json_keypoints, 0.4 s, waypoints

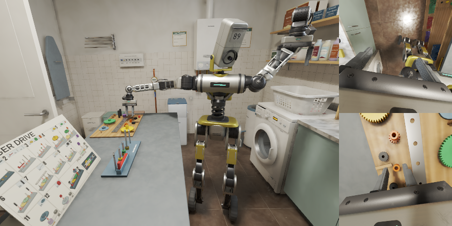R 91 -695 76, 28 8 -95, 28 -96 0, 35. L 229 332 466, 0 0 -100, 0 -100 0, 110. Base. Camera 1208 17 507, -90 -30 -32, -30 95 -3
{"right": {"points": [57.0, -705.6, 190.7, 83.5, -668.9, 76.2, 98.9, -721.9, 76.1]}, "left": {"points": [228.6, 332.0, 585.6, 228.9, 267.1, 465.6, 228.7, 397.1, 465.7]}, "base": [0.0, 0.0, 0.000]}

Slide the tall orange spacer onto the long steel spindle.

{"right": {"points": [56.7, -704.7, 156.8, 83.0, -668.3, 42.2, 98.3, -721.3, 42.1]}, "left": {"points": [228.5, 332.2, 585.6, 228.8, 267.3, 465.6, 228.6, 397.3, 465.7]}, "base": [0.0, 0.1, 0.000]}
